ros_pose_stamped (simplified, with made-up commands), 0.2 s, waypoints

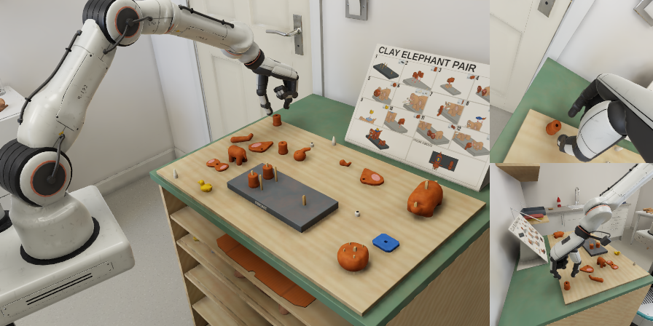R 806 256 83, 0 0 -100, 100 0 0, 25, tips 22 34 176, 22 99 178, 9 62 105, -14 57 94, -30 55 84. Base. Camera 74 -935 730, 38 77 -52, 86 -50 -11
pose: {position: {x: 0.8063, y: 0.2560, z: 0.0833}, orientation: {x: -0.707, y: -0.707, z: -0.001, w: 0.000}}
gripper: {position: 0.0247}
thumb: {thumb_x: 0.0215, thumb_y: 0.0343, thumb_z: 0.1764}
index: {index_x: 0.0216, index_y: 0.0987, index_z: 0.1781}
middle: {middle_x: 0.0091, middle_y: 0.0619, middle_z: 0.1054}
ring: {ring_x: -0.0139, ring_y: 0.0570, ring_z: 0.0936}
little: {little_x: -0.0303, little_y: 0.0553, little_z: 0.0845}
base: {forward: 0.0000, left: 0.0000, turn_left: 0.000}

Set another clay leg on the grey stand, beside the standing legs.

pose: {position: {x: 0.8056, y: 0.2619, z: 0.0732}, orientation: {x: -0.707, y: -0.707, z: 0.000, w: 0.000}}
gripper: {position: 0.0242}
thumb: {thumb_x: 0.0216, thumb_y: 0.0343, thumb_z: 0.1764}
index: {index_x: 0.0216, index_y: 0.0984, index_z: 0.1781}
middle: {middle_x: 0.0088, middle_y: 0.0625, middle_z: 0.1051}
ring: {ring_x: -0.0140, ring_y: 0.0563, ring_z: 0.0931}
little: {little_x: -0.0297, little_y: 0.0554, little_z: 0.0845}
